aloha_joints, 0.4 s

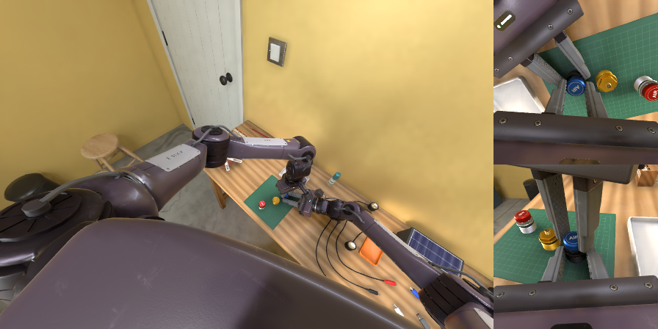R joints 35 32 -71 61 -33 35 -162, 478 -32 17, 11 92 -38, 99 -12 0, 31. L joints 65 3 -93 59 -74 -19 -171, 479 -22 46, 0 1 -100, -70 72 1, 27. Torso joints 835. Base. Camera 123 25 734, 52 21 -82, 37 -93 0
[1.141, 0.046, -1.617, 1.036, -1.290, -0.337, -2.986, 0.24, 0.604, 0.567, -1.233, 1.072, -0.570, 0.609, -2.832, 0.28, 0.835, 0.000, 0.000, 0.000]

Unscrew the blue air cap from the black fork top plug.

[1.091, 0.049, -1.522, 1.018, -1.324, -0.414, -2.388, 0.00, 0.603, 0.566, -1.233, 1.072, -0.570, 0.607, -2.832, 0.00, 0.835, 0.000, 0.000, 0.000]
